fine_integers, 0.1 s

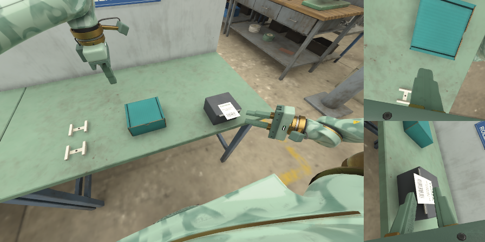R 352 -363 107, 73 62 -28, 35 1 94, 26. L 580 64 223, 0 0 -100, -100 -1 0, 0. Base. Head -20 54. Camera 150 -25 503, 55 -20 -81, -34 -94 0
35156,-36328,10658,11649,19253,16023,2632,57998,6404,22250,22323,-22074,42,0,0,0,0,-3478,9442

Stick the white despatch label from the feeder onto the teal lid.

35777,-34747,9209,11631,19245,16008,2632,58030,6408,22226,22334,-22081,66,8,-2,-6,-3,-3470,9442
